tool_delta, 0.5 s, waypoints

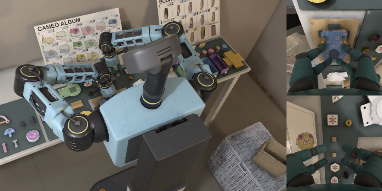R -9 1150 993, 20 97 10, 46 0 -89, 31, tips 19 -23 109, 19 24 109, -19 23 109, -19 -23 109. L -17 1158 817, 19 98 9, -46 1 89, 37, tips 19 26 131, 19 -28 131, -19 -12 127, -19 12 127. Base. Camera 1204, 10 80 59, 99 -12 0

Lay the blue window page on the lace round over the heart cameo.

R500500500500500500499t500501499i500499500m500500500r500501500 L500500501499501500485t500501500i500503499m500487503r500513503 B500500500
